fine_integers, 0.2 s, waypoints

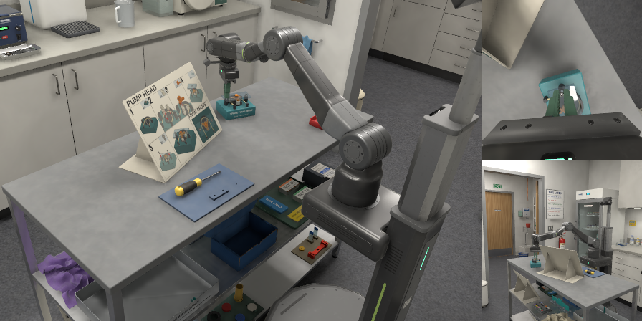R 787 -91 94, 0 0 -100, 88 -47 0, 8. Base. Camera -496 1096 901, 59 -60 -54, -68 -73 6
78655,-9070,9421,-26971,-16109,-27,792,0,0,0

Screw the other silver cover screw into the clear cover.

78660,-9036,9429,-30189,-8862,-96,0,6,-1,1
